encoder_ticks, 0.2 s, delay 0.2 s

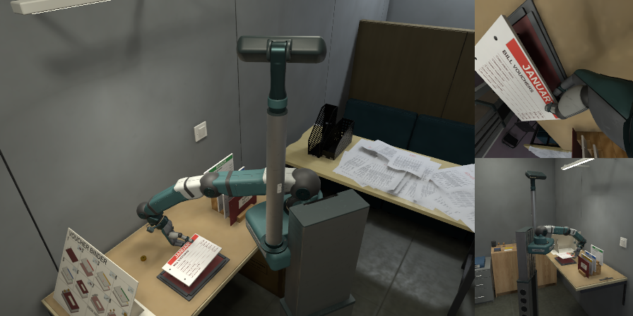R joints -56 92 34 101 4, 298 391 81, -59 -80 -11, 11 6 -99, 1, tips 15 39 123, 21 54 125, 4 54 125. Torso joints 879. Base. Camera -771 536 1188, 79 -28 -54, -36 -93 -4
1406,3090,2435,3196,2098,1,15,39,123,21,54,125,4,54,125,879,0,0,2048

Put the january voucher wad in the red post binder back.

1414,3080,2455,3185,2126,0,15,74,104,18,29,112,4,47,121,879,0,0,2048
